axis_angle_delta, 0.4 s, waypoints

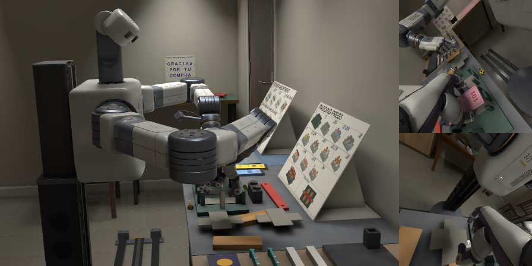R 337 -209 890, -1 0 -100, -88 48 1, 33, tips 15 14 109, 15 81 110, 6 43 74, -10 41 66, -21 39 59. L 336 43 882, 1 0 -100, -1 100 0, 45, tips 15 -16 124, 23 -76 125, 6 -76 125, -10 -42 56, -22 -42 51. Base. Camera 213 -1449 1328, 6 98 -21, 100 -7 -3

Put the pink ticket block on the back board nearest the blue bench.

right position: 0.0 -2.4 -3.4; rotation: 0.00 -0.02 1.00 22.1; gripper: 3.3; thumb: 0.0 0.0 0.0; index: 0.0 0.1 0.1; middle: 0.0 0.0 0.0; ring: 0.0 0.0 0.0; little: 0.0 0.0 0.0
left position: 0.0 0.0 0.0; gripper: 3.0; thumb: 0.1 -1.6 -0.2; index: -0.1 0.8 -0.1; middle: 0.0 0.7 -0.2; ring: 0.0 0.1 0.0; little: 0.0 0.0 0.0
base: 0.0 0.0 0.0
